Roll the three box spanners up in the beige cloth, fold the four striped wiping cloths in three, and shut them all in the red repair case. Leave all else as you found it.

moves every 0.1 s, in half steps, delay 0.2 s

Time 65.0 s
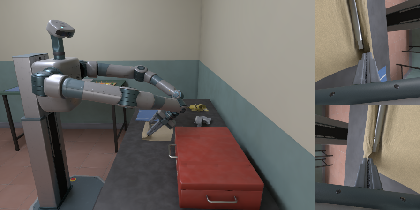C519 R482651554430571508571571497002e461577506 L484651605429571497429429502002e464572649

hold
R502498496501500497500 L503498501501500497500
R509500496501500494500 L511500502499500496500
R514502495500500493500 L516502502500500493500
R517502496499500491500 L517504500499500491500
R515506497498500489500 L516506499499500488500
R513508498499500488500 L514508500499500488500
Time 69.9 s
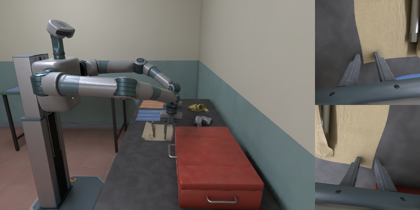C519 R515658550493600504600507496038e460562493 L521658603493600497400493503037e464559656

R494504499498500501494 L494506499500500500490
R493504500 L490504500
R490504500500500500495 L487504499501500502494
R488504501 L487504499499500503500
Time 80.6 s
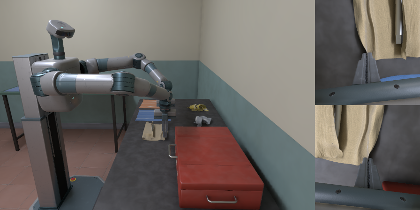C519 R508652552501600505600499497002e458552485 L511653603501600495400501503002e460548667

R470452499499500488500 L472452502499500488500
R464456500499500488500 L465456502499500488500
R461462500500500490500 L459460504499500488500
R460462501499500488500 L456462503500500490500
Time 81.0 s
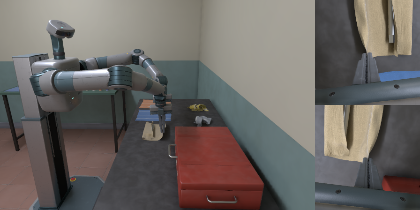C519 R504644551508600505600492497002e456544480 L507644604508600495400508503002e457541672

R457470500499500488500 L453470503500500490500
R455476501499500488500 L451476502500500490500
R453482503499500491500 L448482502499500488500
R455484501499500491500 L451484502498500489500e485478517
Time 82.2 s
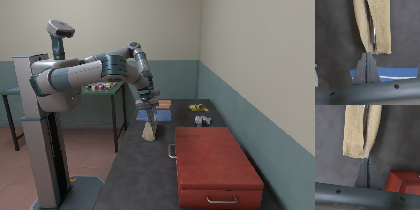C519 R491636552521598505598480497002e452536475 L493636605520598494402520503002e451531679

R451510502500500483500 L451510502500500483500
R448510502500500483500 L448510502499500481500
R452516501499500484500 L451516502499500481500
R455522501499500484500 L455524501499500484500e505540514
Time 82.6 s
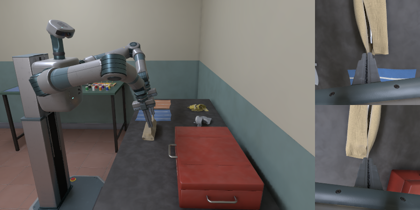C519 R485638552527596504596473497002e451535474 L487638605527596494404527503002e450531681

R458528502498500482500 L460528501499500484500e507560517
R461530503499500481500 L462528501499500484500e507564514
R465530502499500481500 L465530502499500481500
R470532501499500481500 L470532501499500481500
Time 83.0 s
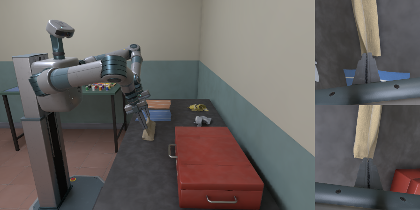C519 R478642552537593504593463497002e453538476 L480642605536593494407536503002e451539684

R474534501499500481500 L473534499499500481500
R476534500499500484500e514550524 L476534500499500481500
R481532501499500484500e514542524 L480530499499500484500
R486526500500500486500e511540519 L484526498500500486500e504560499
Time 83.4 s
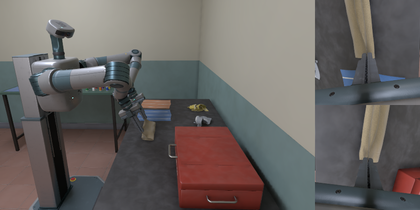C519 R473647552547588504588453497002e455546478 L475647605546588493411546503002e453549684

R487524502498500487500 L488524501499500488500e500562507
R488522501499500488500 L488522501499500488500
L493514500e497542507
R494508499 L494508499
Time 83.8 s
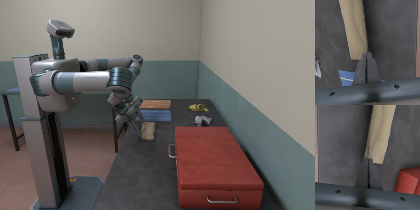C519 R470652552554584503584446497002e457553482 L472652605553585493415553503002e453559684

hold
hold
hold
hold
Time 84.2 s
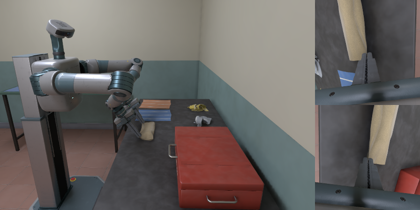C519 R470654552556583503583444497002e458555482 L472654605555583493417556503002e453562684

R504492499499500503500 L504492499501500504500
R511486498500500507500 L512484499500500507500
R516480499502500511500 L516480499501500509500
R518478498502500513500 L518478498501500512500
R523474499501500516500 L523474499501500516500
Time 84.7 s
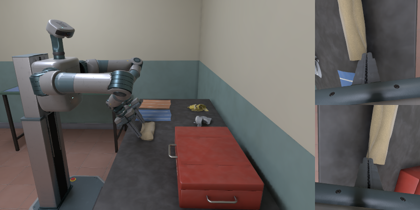C519 R471653552554584503584446497002e457552481 L473653605553584493415553503002e453559685

R529468497501500519500 L529468497501500519500
R532464498502500521500 L532464498500500522500
R537462497501500523500e484440487 L535462498501500523500
R547464497502500528500 L547464497502500528500
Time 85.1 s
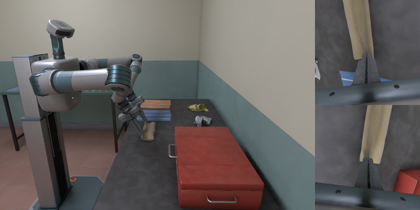C519 R475649552545589503589455497002e455544478 L477649605545589493411545503002e452551686

R557466498502500532500 L558466497501500530500e501444480
R565468497504502534500 L567468496501500533500e507456471
R568470497504500534500 L572470495501500533500
R567484498503500529500 L570484493501500530500
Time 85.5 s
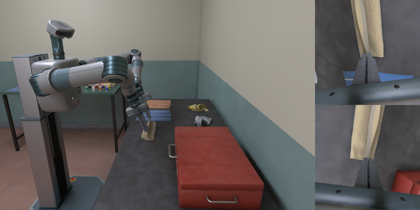C519 R484643552530595504595470497002e453535477 L486643605530595494405530504002e451541684

R565500499504500527500 L570500493499500527500
R565514499501500523500 L569512492500500524500
R564520498500500522500 L569520494500500522500
R557530498500500517500 L560528493502500518500
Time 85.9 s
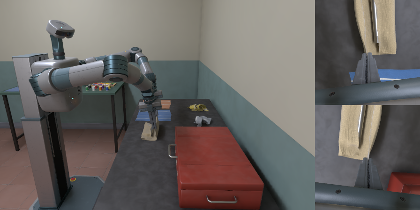C519 R497642552510599505599490496002e454539479 L500642604510599494401510504002e455543677

R545540499499500513500 L551540497503500512500
R539548497498500508500 L542548498504500509500
R533550499497500507500 L538550496504500507500
R528544498498500504500 L529544497
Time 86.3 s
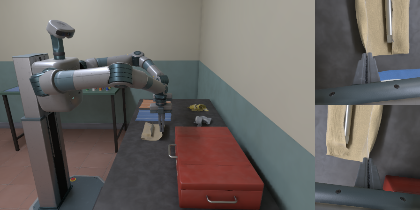C519 R506647551501600505600499496002e458548485 L509647604500600495400501504002e460550669

R517536500 L521538498
R511530498 L513530498
R506526498 L509526499
R502518499 L506518501
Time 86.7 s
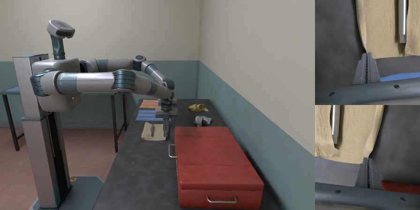C519 R510654551498600504600502496002e459554489 L514655603498600497400498504002e462556663

hold
R500502500
hold
hold
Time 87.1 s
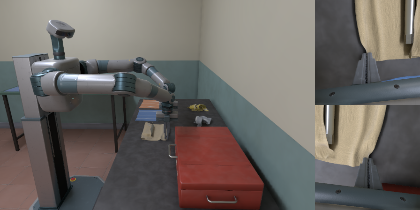C519 R511658551499600504600502496002e460556490 L516658603498600497400498504002e462558663

hold
R504498499 L506498498
R509498499500500500516 L513498498500500500516
hold
hold
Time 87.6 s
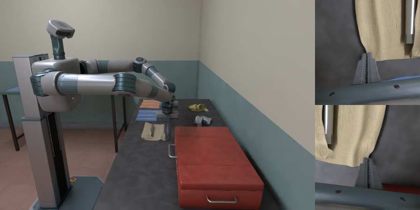C519 R512658551499600504600501496002e460557491 L517658603498600497400498504005e462558662

hold
hold
hold
hold
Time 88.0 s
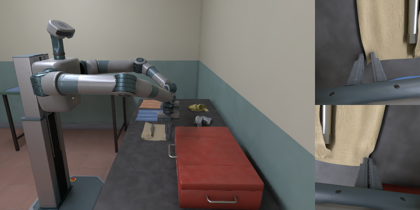C519 R513658551499600504600502496018e460557491 L518658603498600497400498504018e462559661

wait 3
R497492499500500500504 L497492499500500500504
R494470502 L493470500
R486446505500500500503 L483446500500500500505e495466511
R459440511502500499500 L452440501497500499500e488452532
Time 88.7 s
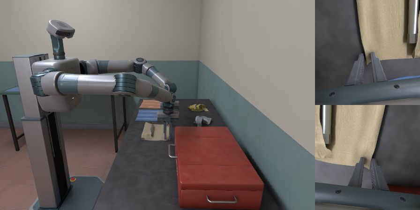C519 R513657551498600504600502496022e460556491 L518657603498600497400498504022e462558662

R426448516504500499500e489452469 L417450503496500498503
R404460519506500498500e485450464 L394460504494500499500
R397464519506500498505e483456461 L386464503494500499500
R397466519506500498500e484462465 L386466503493500500500
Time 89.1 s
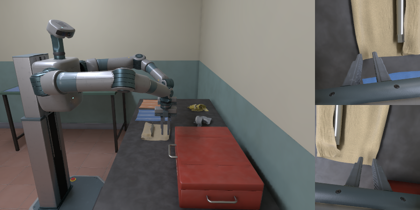C519 R505649553499600505600501496025e458547485 L509649603499600496400499504028e459549670

R402470516e485468471 L391468504
R430478511504500499500 L422476502496500501500
R460488505 L457488500498500501503
R487496502
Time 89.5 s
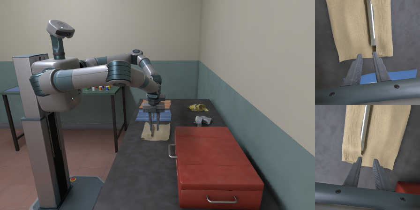C519 R488643556501600508600499496030e455540480 L490643604500600492400501504028e454543680

hold
hold
hold
L497496499
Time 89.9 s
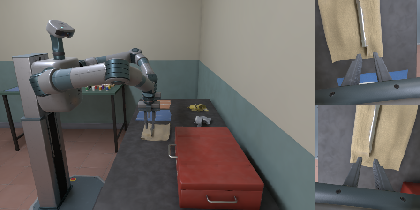C519 R486643557501600509600500496030e455540479 L488643604500600492400500504031e453543680

hold
hold
hold
hold
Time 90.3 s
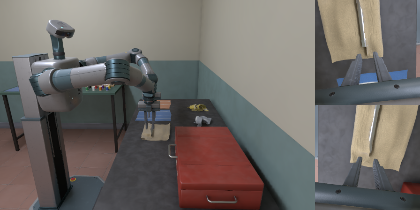C519 R486643557501600509600500496030e455540479 L487642604500600492400500504031e453543680

R496526505498500501512 L494528499502500499507
R496554508496500501500 L492554498503500501500
R495566506 L492564498503500501500
R498558504 L497554499
R497546499 L497542499
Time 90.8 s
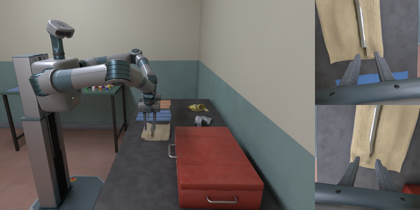C519 R485648557500600507600500496042e456544482 L487648604499600493400500504038e455547679

R496540501 L497536499
R497526499 L497524499
R497514499500500500492 L499512498500500500493
R497502499
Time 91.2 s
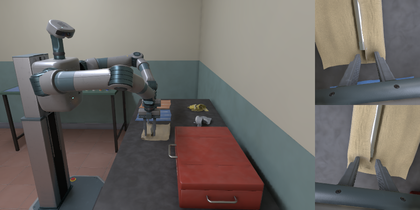C519 R485656558500600507600500496042e457549483 L487656604499600493400499504038e456551678

R494498499500500500490 L496498498500500500485
R492498498
R492498498502500499490 L497498499502500499493
R490498500500500500490 L497498499
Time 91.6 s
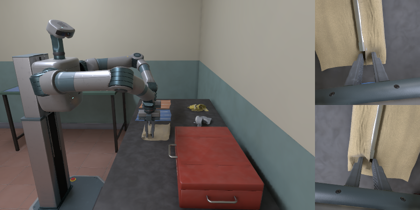C519 R485657558500600507600500496025e457549483 L487657603499600493400499504023e456551678

R491498501500500500493 L497498499500500500493
R491498501
R493498500500500500495 L497498499499500498495
R492498498 L497498499
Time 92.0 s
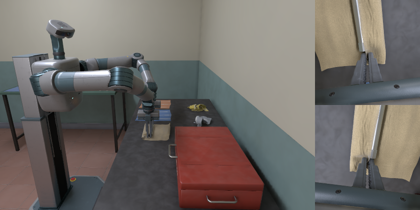C519 R484657558500600507600500496006e457549483 L486657603499600493400500503007e456551678

R492500498
L497498499
hold
R497500499
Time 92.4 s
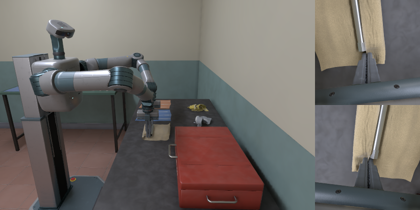C519 R483657558500600507600500496002e457549483 L486657603500600493400500503002e456551678

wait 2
R494492499e501492504 L496490501
R492482498 L491484501
R490474500 L487478499
R488472501 L483476500
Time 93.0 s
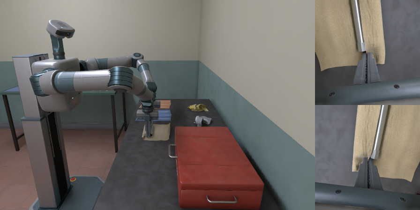C519 R482657558500600507600500496002e457547483 L486656604500600493400500503002e456550678

R486468500 L481470501
R483466500 L478466500
R478462500 L474462501
R476464500 L474464501501500502500
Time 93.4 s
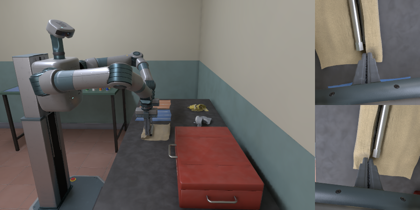C519 R480652558500600507600500496002e456544482 L484652604500600493400501503002e454547680

R473468499 L470468501e493478507
R470476499 L467476501e495482503
R468482500 L465482502e495484503
R468484500 L467484501
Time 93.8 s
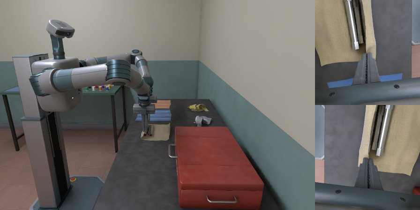C519 R477647558500600507600500496002e455540480 L479646604500600493400500503002e453544682

R476488500 L476490500
hold
hold
hold
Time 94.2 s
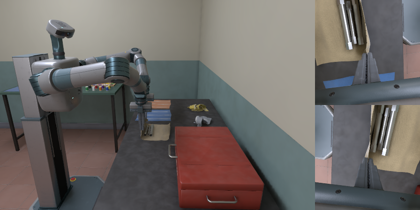C519 R472644558500600507600500496002e454538479 L474644604500600493400500504002e452542682

hold
hold
R484502501499500496500 L487502502493500490500
R472506502500500493500 L472506502487502480500
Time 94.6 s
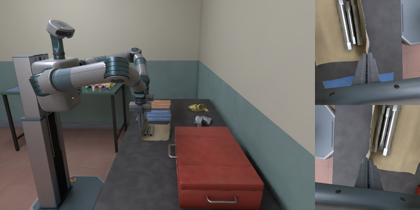C519 R472644558500600507600500496002e454538479 L474644604499600493400500503002e452542682

R461510503499500491500 L461508503482502474500
R458510502499500491500 L455510501481502472500
R460516501499500491500e503500508 L458516502482502474500
R464524500500500493500e505506511 L460524501482502476500
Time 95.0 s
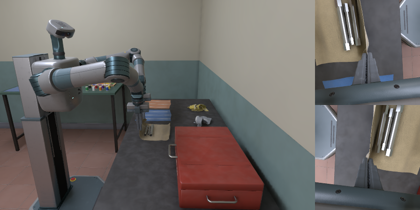C519 R468645558504600507600497496002e454537480 L470645604511599487401511504002e448544690

R465528502500500493500 L461530500483504478500
R467530501502500492500 L463530499485504478500
R471530500500500493500 L468528500487504480500
R477532499500500493500 L476524500489504483500
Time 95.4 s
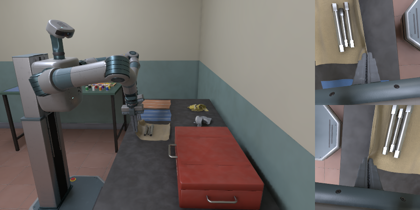C519 R462650558508599506600492496002e455538482 L464650605524594476403526504002e443553699

R484532498500500493500e508520504 L483522500489502488500e481544525
R487530499500500493518e507526510 L484520498490502490500e481536518
R490520500 L489512498494502492500e488526515
Le495516506
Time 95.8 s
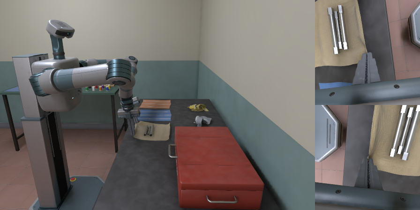C519 R458655558513599507599487496002e456543483 L460654605532590470406535503002e440562703

hold
L497498499
hold
R499494498
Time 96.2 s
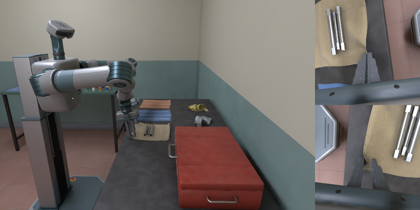C519 R457657558514599506599486496020e457544484 L459656605534588468407537504002e439564704

R497474499
R498452504
R519448528498500504500
R544458555495500511503
R566470576493500514500
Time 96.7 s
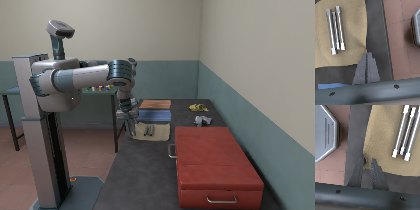C519 R457652559514599507599486496020e456540484 L459656605534588468407537504002e439564704

R574476585492500517500
R574476588494500516500e520512593
R569476581496500515500e516516588
R545482556497500509500
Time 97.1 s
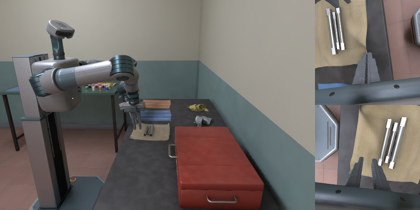C519 R470647573504600501600496497023e459539498 L459656605534588468407537504002e439564704

R524490528
R504496507
L498498497
hold
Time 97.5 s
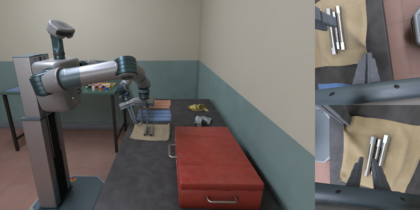C519 R476645581499600500600501497023e460540506 L459656605534588468407537504002e439564704

hold
R502524496500502500503
R504548495500504500500
R503550493
